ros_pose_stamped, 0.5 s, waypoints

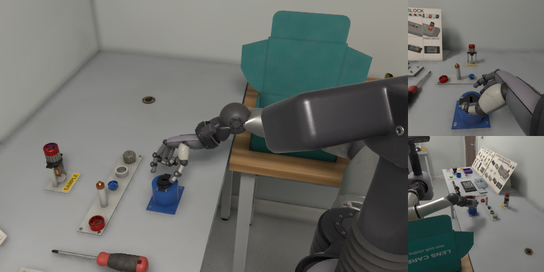R 466 -234 77, 11 71 -69, 99 -16 -1, 27, tips 12 12 104, 13 66 105, 5 37 62, -9 34 55. Base. Camera 103 297 658, 36 -72 -60, -89 -45 1
pose: {position: {x: 0.4661, y: -0.2337, z: 0.0772}, orientation: {x: -0.703, y: -0.594, z: -0.297, w: 0.255}}
gripper: {position: 0.0265}
thumb: {thumb_x: 0.0124, thumb_y: 0.0123, thumb_z: 0.1042}
index: {index_x: 0.0127, index_y: 0.0664, index_z: 0.1052}
middle: {middle_x: 0.0052, middle_y: 0.0365, middle_z: 0.0624}
ring: {ring_x: -0.0086, ring_y: 0.0340, ring_z: 0.0552}
base: {forward: 0.0000, left: 0.0000, turn_left: 0.000}

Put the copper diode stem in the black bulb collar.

pose: {position: {x: 0.5021, y: -0.2028, z: 0.0946}, orientation: {x: -0.798, y: -0.447, z: -0.352, w: 0.200}}
gripper: {position: 0.0183}
thumb: {thumb_x: 0.0125, thumb_y: 0.0178, thumb_z: 0.1043}
index: {index_x: 0.0127, index_y: 0.0607, index_z: 0.1052}
middle: {middle_x: 0.0052, middle_y: 0.0366, middle_z: 0.0620}
ring: {ring_x: -0.0086, ring_y: 0.0340, ring_z: 0.0553}
base: {forward: -0.0001, left: 0.0001, turn_left: 0.000}
